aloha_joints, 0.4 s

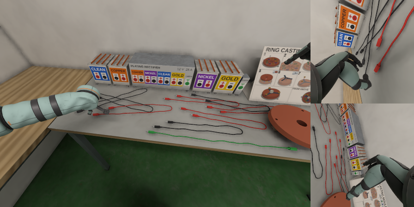R joints 113 111 -74 112 122 -86 28, 471 -410 343, 11 -27 -96, 93 36 0, 61, tips 13 -11 103, 13 89 104, 5 37 63. L joints 72 66 -68 104 68 -102 88, 581 321 58, -5 46 -88, -99 -10 0, 15, tips 14 -20 91, 14 -59 92, 5 -37 63. Torso joints 188. Base. Head 0 34. Camera 184 -1 508, 70 0 -72, 0 -100 0
[1.262, 1.146, -1.184, 1.809, 1.190, -1.772, 1.532, 0.19, 0.014, -0.020, 0.091, 0.014, -0.059, 0.092, 0.005, -0.037, 0.063, 1.966, 1.931, -1.298, 1.946, 2.124, -1.504, 0.481, 0.75, 0.013, -0.011, 0.103, 0.013, 0.089, 0.104, 0.005, 0.037, 0.063, 0.188, 0.000, 0.000, 0.000, 0.000, 0.600]

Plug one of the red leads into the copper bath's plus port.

[1.212, 1.103, -1.201, 1.742, 1.097, -1.695, 1.511, 0.19, 0.014, -0.020, 0.091, 0.014, -0.059, 0.092, 0.005, -0.037, 0.063, 1.966, 1.932, -1.298, 1.946, 2.124, -1.504, 0.481, 0.75, 0.013, -0.010, 0.103, 0.013, 0.089, 0.104, 0.005, 0.036, 0.063, 0.188, 0.000, 0.000, 0.000, 0.001, 0.600]
